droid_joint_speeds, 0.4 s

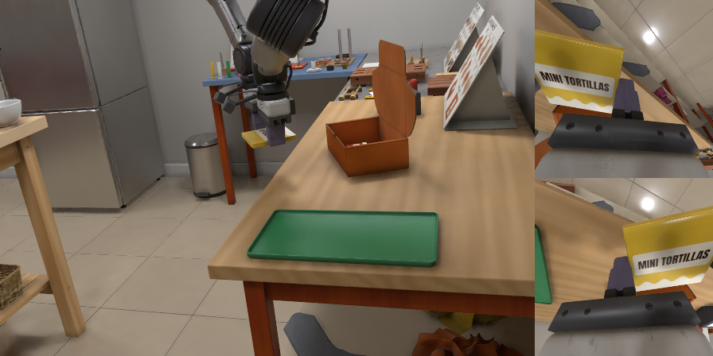R joints -41 4 -74 84 -39 -69 78, -188 85 115, -1 6 -100, -11 99 6, 0. L joints -67 33 -38 105 -34 -39 76, -203 213 116, 0 -7 -100, -10 99 -7, 0. Torso joints 640. Base. Camera -367 -1099 469, 11 93 -35, 98 -17 -12

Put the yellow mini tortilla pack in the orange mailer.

[0.00, 0.00, 0.00, 0.01, 0.00, 0.00, 0.00, 1.00, 0.00, 0.00, 0.00, 0.00, 0.00, 0.00, 0.00, 1.00, 0.000, 0.019, 0.039, -0.048]
